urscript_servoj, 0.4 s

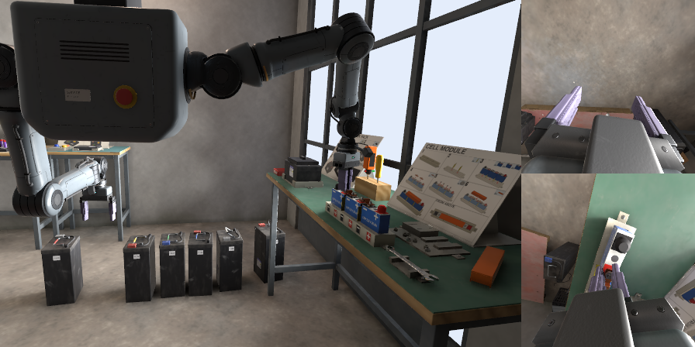R joints 3 112 -40 95 -52 19 55, 286 -666 934, 0 0 -100, 62 -78 0, 16. L joints 4 1 0 96 5 -100 -5, 454 259 751, 0 0 -100, 0 -100 0, 94. Torso joints 420. Base. Camera -770 -295 1175, 98 -7 -19, -6 -100 3
servoj([0.0576, 1.9555, -0.6990, 1.6641, -0.9079, 0.3272, 0.9526]) # right
rq_move(212) # right
servoj([0.0661, 0.0147, 0.0038, 1.6837, 0.0791, -1.7502, -0.0824]) # left
rq_move(0) # left
set_torso([0.420])
set_base([0.000, 0.000, 0.0000])

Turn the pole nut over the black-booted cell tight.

servoj([0.0585, 1.9501, -0.7007, 1.6631, -0.9076, 0.3221, 0.9606]) # right
rq_move(255) # right
set_base([0.000, 0.000, -0.0002])
